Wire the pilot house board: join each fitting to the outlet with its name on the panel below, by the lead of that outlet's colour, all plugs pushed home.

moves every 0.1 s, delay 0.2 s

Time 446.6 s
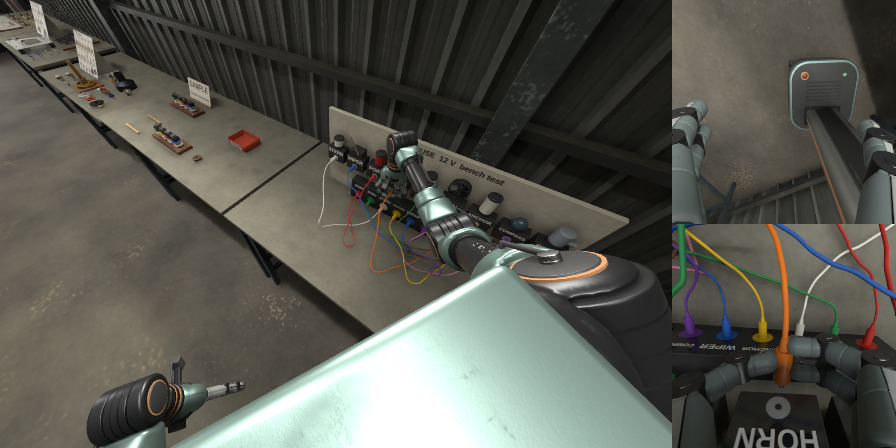C554 R547656397503600505413500550006t500487629i512510631m488510630e563607317 L423667242501600500593499537126t500575645i512426647m488426647e451622169 E474553

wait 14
R505498504500501500500
R509498508500501501500
R509498509
R507499507
R505498506
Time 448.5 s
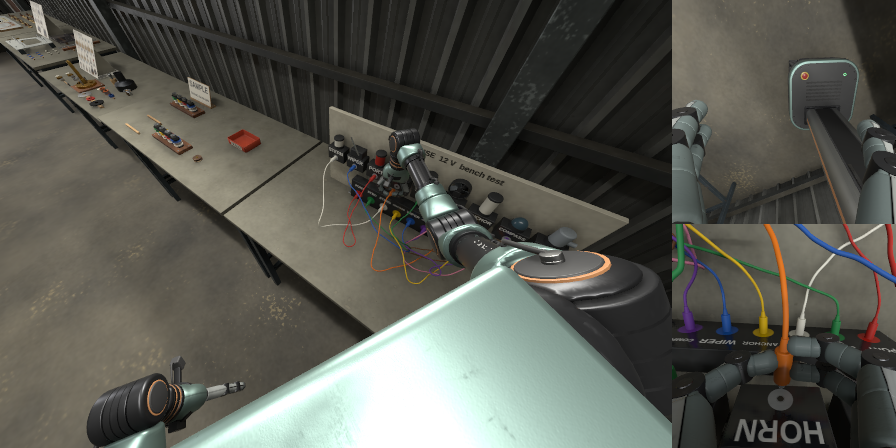C554 R549656400503600505414500550006t500487629i512510631m488510630e563605319 L423667242501600500593499537126t500575645i512426647m488426647e451622169 E474553

R505498505
R505498505
R506498506
R507498507
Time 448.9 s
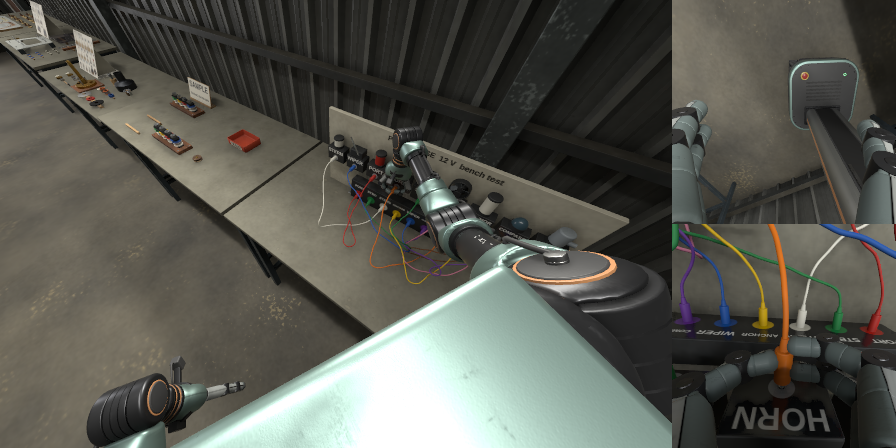C554 R551656403502600505414500550006t500487629i512510631m488511630e563602321 L423667242501600500593499537126t500575645i512426647m488426647e451622169 E474553

R508497509
R509497510
R509497510
hold
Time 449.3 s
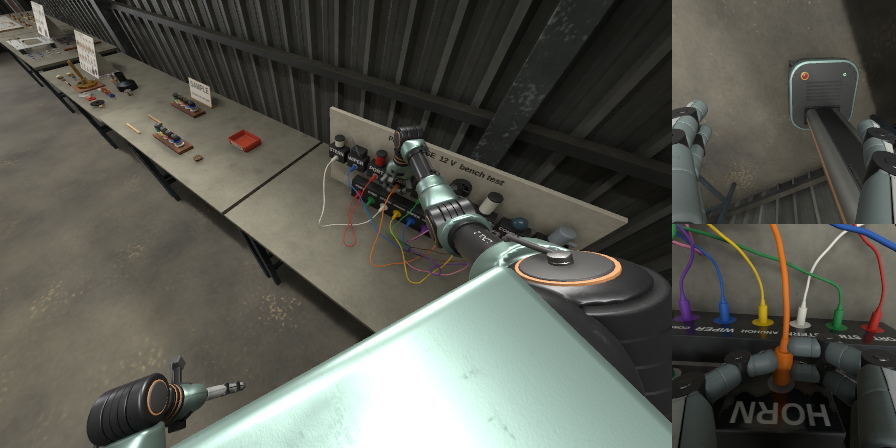C554 R553656405502600504414500550006t500487629i512510631m488510631e562600324 L423667243502600500593498537126t500575645i512426647m488426647e452622170 E474553

hold
R505498505
R503498502
R502499500
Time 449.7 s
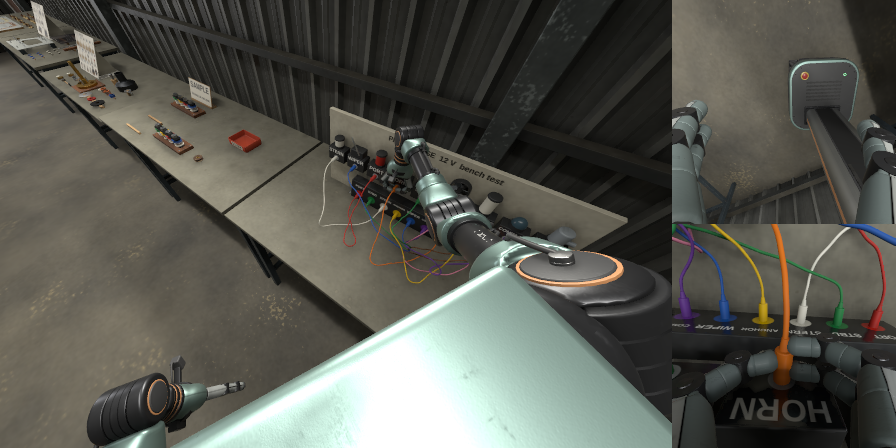C554 R553656406502600504413500550006t500487629i512510631m488510631e562599325 L423668243502600501593498537126t500575645i512426647m488426647e452622170 E474553

R501499499
R501499499
R501499499
hold
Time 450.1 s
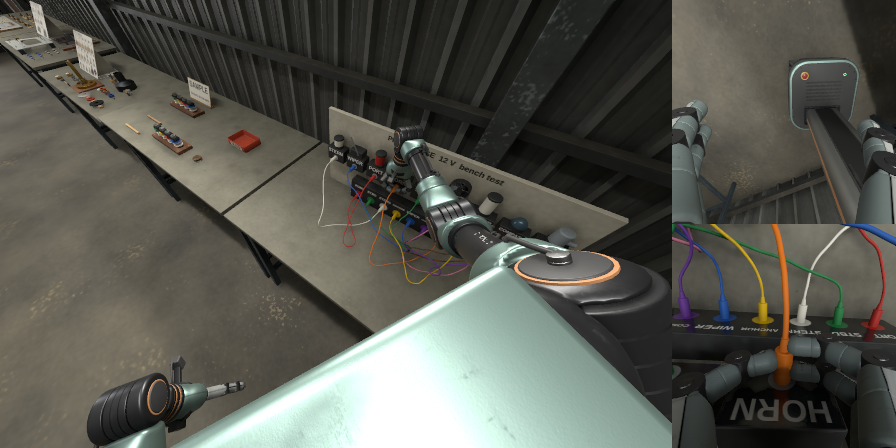C554 R552656404502600505414500550006t500487629i512510631m488510631e562601323 L423667242501600500593499537126t500575645i512426647m488426647e451622169 E474553

hold
Rt500522483i500481487m500480487
Rt500511492i500492493m500491494
Rt500496499i500506498m500505499
Rt500490501i500511499m500510500
Rt500489502i500511500m500511500
Rt500493501
Rt500498500i500502500m500503500
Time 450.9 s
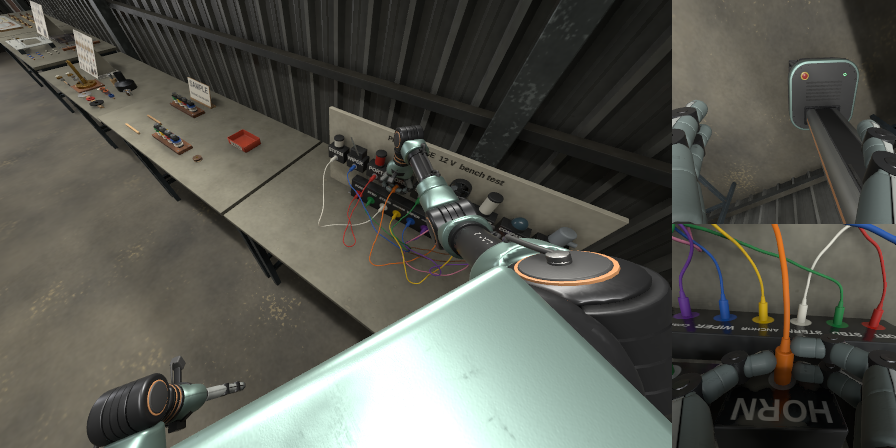C554 R553656404503600505414500550014t500484628i512515630m488515630e562601322 L423667242501600500593499537126t500575645i512426647m488426647e451622169 E474553

hold
R497492495t500501500i500499500m500499500
R493481490
R488474480
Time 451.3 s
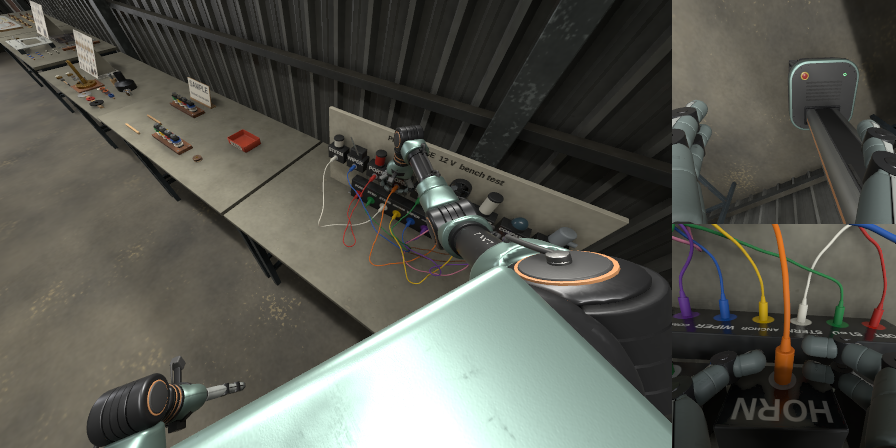C554 R553656404503600505414500550028t500477629i512522630m488522630e562601322 L423667242501600500593499537126t500575645i512426647m488426647e451622169 E474553

R484476467501500501500
R485483454
R489492444501500502500
R493498439501500502500
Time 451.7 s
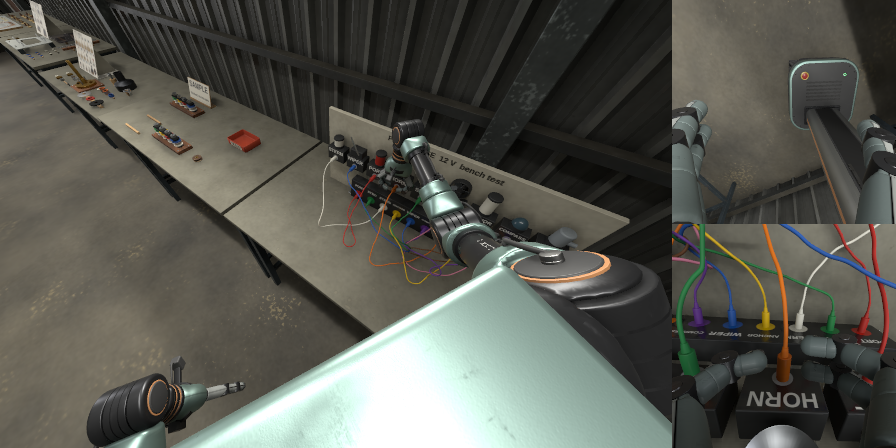C554 R548648396502600506414499550026t500478630i512521630m488521630e567605317 L423667242501600500593499537126t500575645i512426647m488426647e451622169 E474553

R495500438501500502500
R495500441501500502500
R494501443501500502500
R494501451
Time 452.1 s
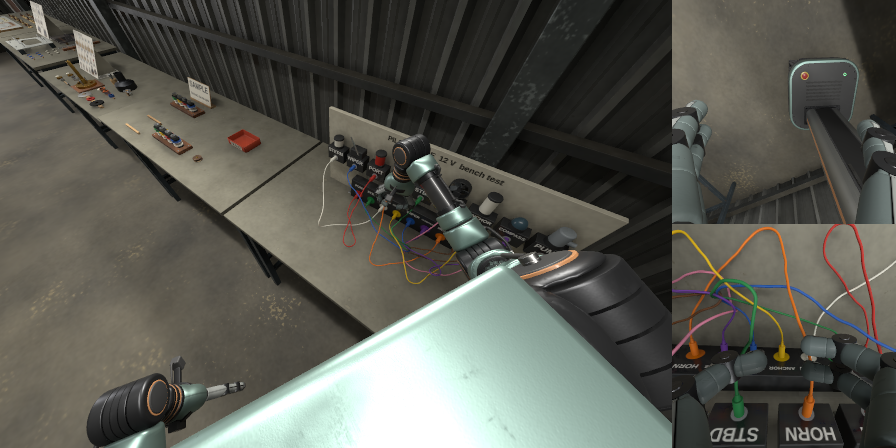C554 R545646372500600509414496550026t500478630i512521630m488521630e582612302 L423667242501600500593499537126t500575645i512426647m488426647e451622169 E474553

R495500460
R497499475
R499500489
hold
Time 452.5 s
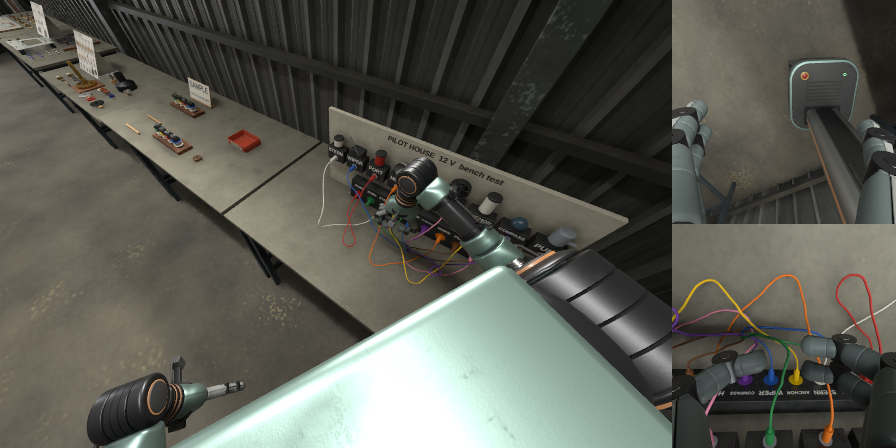C554 R543646352499599510414494550026t500478630i512521630m488521630e595610291 L423667242501600500593499537126t500575645i512426647m488426647e451622170 E474553

hold
hold
hold
hold
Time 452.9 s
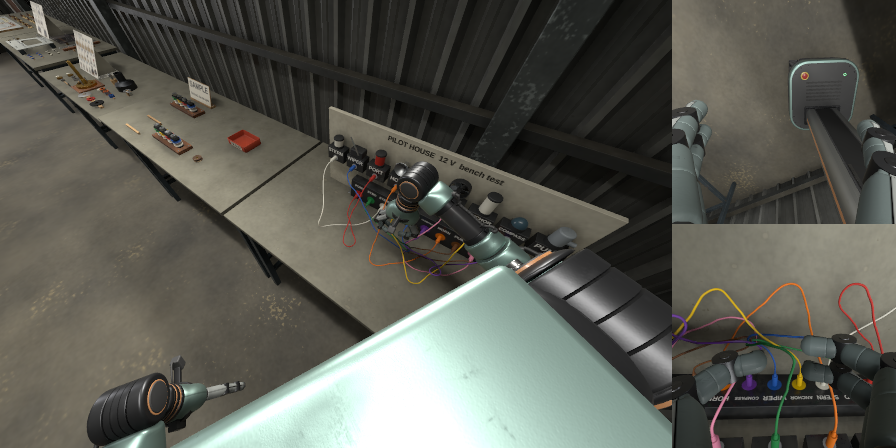C554 R542646349499600510414494550026t500478630i512521630m488521630e597609289 L423667242501600500593499537126t500575645i512426647m488426647e451622169 E474553

hold
hold
hold
hold
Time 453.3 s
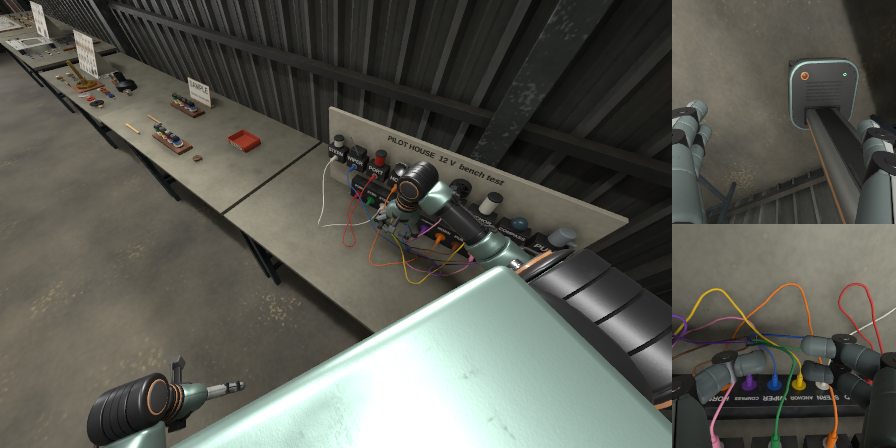C554 R542646349499600510414494550026t500478630i512521630m488521630e597609289 L423667242501600500593499537126t500575645i512426647m488426647e451622169 E474553

hold
hold
hold
hold
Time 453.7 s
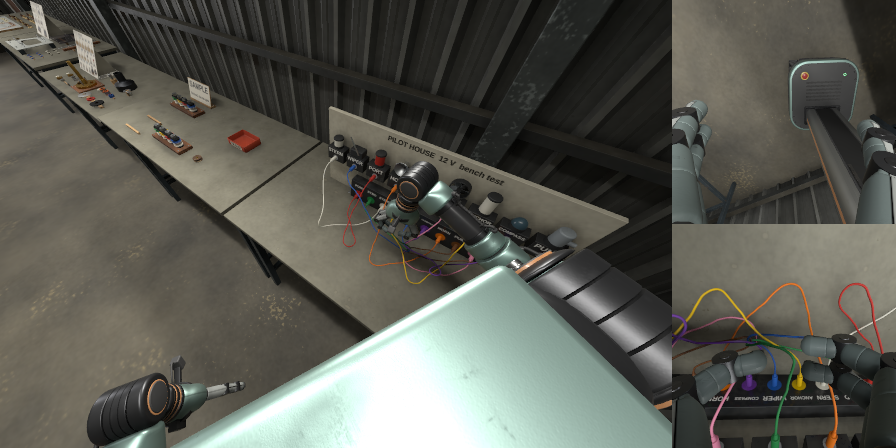C554 R542646349499600510414494550026t500478630i512521630m488521630e597609289 L423667242501600500593499537126t500575645i512426647m488426647e451622169 E474553

done
